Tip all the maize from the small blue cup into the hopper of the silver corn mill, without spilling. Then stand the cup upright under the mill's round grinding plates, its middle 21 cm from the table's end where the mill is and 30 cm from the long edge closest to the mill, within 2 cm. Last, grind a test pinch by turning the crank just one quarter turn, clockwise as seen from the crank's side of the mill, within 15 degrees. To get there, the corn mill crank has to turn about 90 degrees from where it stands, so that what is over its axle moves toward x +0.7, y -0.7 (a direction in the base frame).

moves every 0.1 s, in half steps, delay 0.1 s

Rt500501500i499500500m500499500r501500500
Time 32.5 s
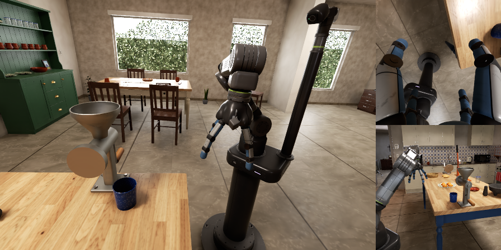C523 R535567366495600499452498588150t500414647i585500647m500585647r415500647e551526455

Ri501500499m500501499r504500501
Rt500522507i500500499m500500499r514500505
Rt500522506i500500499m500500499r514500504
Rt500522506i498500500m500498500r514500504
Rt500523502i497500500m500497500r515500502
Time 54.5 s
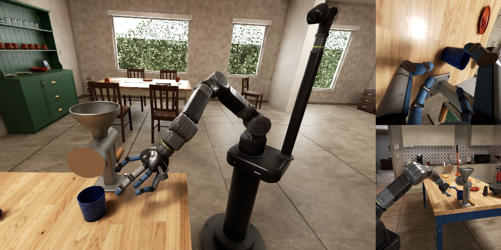C523 R463605366438574474425454548086t500472646i574500647m500575646r473500646e537537464

R476490584492508499500t500496500i488500500m500488500r494500500
R469490599490510499500i488500500m500488500
R463490611490510499500i488500500m500488500
R459492616490508499500i488500500m500488500
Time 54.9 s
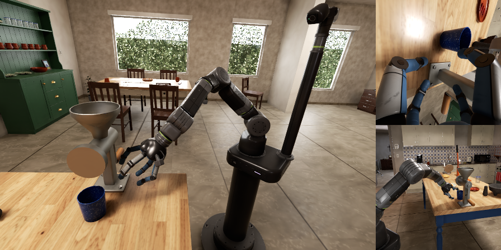C523 R457603383437573474428458556081t500460646i558500647m500558646r460500646e542531478

R457492618492508499500i488500500m500488500e520490577
R453496615494508499500i488500500m500488500
R450498607494506499500t500503500i497500500m500497500r504500500
R445502596494506499500t500508498i493500498m500493498r511500497
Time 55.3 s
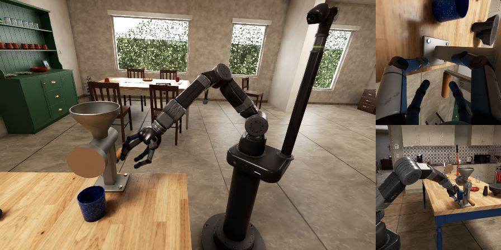C523 R450602403436572473431461561069t500460646i545500647m500545647r460500646e544529488

R444508584494506499500t500499500i497500500m500496500r499500500
R443516562
R443524542496504500500
R444534516
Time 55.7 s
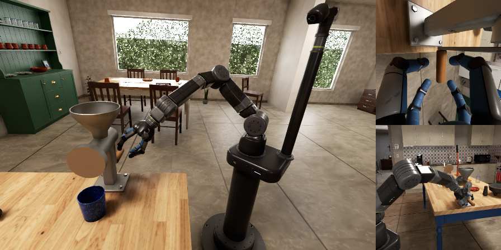C523 R439604420435571473433463565063t500461646i541500646m500540646r462500646e542534497

R450540498
R457542487
R465536486
R477526489
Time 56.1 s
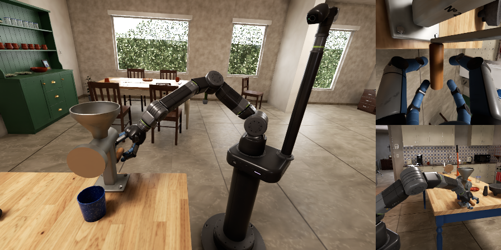C523 R430610420435571473433464565063t500460646i541500647m500540646r460500646e537540496

R485516494
hold
hold
hold
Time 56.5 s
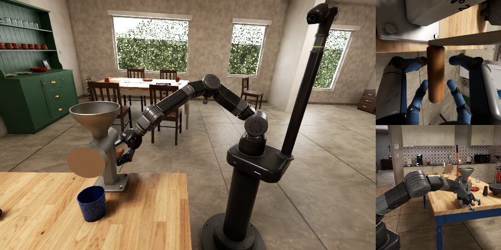C523 R427614419435571473434464565063t500460646i541500647m500540646r460500646e534544494

Rt500509500i492500500m500492500r507500500
Rt500508503i494500502m500494502r506500502
Rt500509502i492500500m500492500r507500500
Rt500509502i491500499m500491499r508500500
Rt500511500i490500498m500490498r510500498
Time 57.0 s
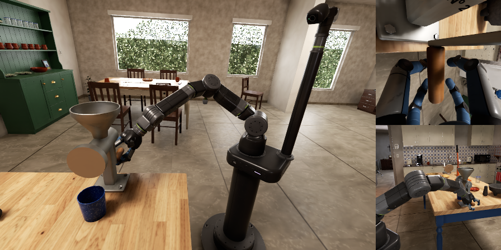C523 R427614419435571473434464565049t500468649i534500648m500534648r466500647e534544494

Rt500513499i491500499m500491499r509500499
Rt500514497i491500498m500491498r509500498
Rt500514497i491500498m500491498r509500498
Rt500514497i491500498m500491498r509500498
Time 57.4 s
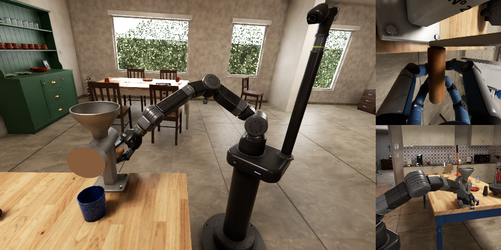C523 R427614418435571473433464565023t500482649i522500645m500521645r478500645e534544493

Rt500514496i491500498m500491498r509500498
R496494504t500516494i491500497m500491497r509500497
Rt500514494i491500497m500490496r509500497
Ri491500496m500491496r509500496
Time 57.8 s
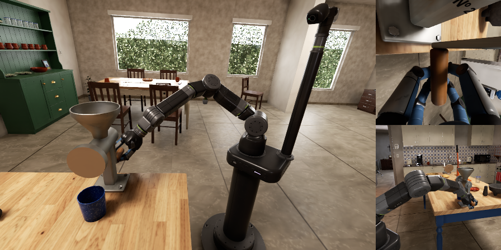C523 R428615418435571473433464565007t500489648i513500643m500512643r487500643e534544493

Ri491500496m500491496r509500497
R501490506i491501496m500491496r509501496
R513488508m500490496r509501496
R535486508500502496500m499490495r510501495
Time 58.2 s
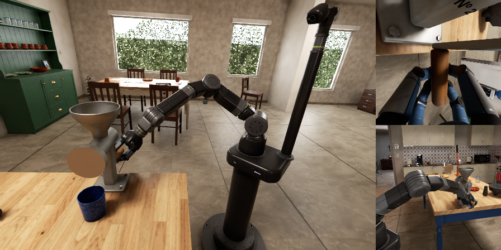C523 R428615418435571473433464565001t500490648i510500643m501507642r492499642e534543493

R557482508i490500495m499489494
R574476504499500492500m497488492r510500494
R582466505499500494500
R580454505501502494500
